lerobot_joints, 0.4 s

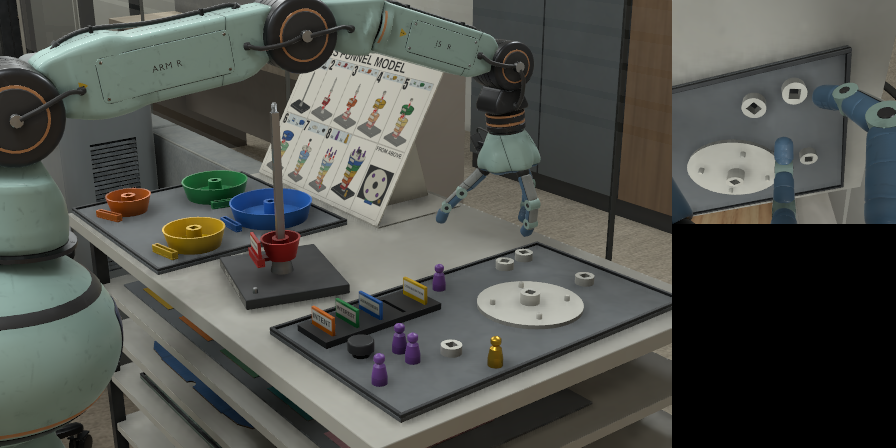R joints 8 67 35 -3 65 33, 696 -117 850, 8 -7 -99, 76 -64 11, 104, tips 0 -111 126, 30 17 147, -30 17 147. Torso joints 275. Base. Camera -327 -1188 1389, 51 79 -34, 83 -55 -3
{"j1.pos": 8.0, "j2.pos": 67.2, "j3.pos": 34.6, "j4.pos": -2.7, "j5.pos": 65.5, "j6.pos": 33.1, "grip.pos": 73, "thumb_x.pos": 0.0, "thumb_y.pos": -111.5, "thumb_z.pos": 126.3, "index_x.pos": 29.9, "index_y.pos": 17.1, "index_z.pos": 146.6, "middle_x.pos": -29.7, "middle_y.pos": 17.1, "middle_z.pos": 146.7, "t1.pos": 275.1, "forward.pos": 0.0, "left.pos": 0.0, "turn_left.pos": 0.0}

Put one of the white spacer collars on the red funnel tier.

{"j1.pos": 8.3, "j2.pos": 72.2, "j3.pos": 31.3, "j4.pos": -2.0, "j5.pos": 63.2, "j6.pos": 26.9, "grip.pos": 73, "thumb_x.pos": 0.0, "thumb_y.pos": -112.0, "thumb_z.pos": 126.1, "index_x.pos": 29.5, "index_y.pos": 16.5, "index_z.pos": 146.5, "middle_x.pos": -29.4, "middle_y.pos": 17.3, "middle_z.pos": 146.6, "t1.pos": 275.1, "forward.pos": 0.0, "left.pos": 0.1, "turn_left.pos": 0.0}
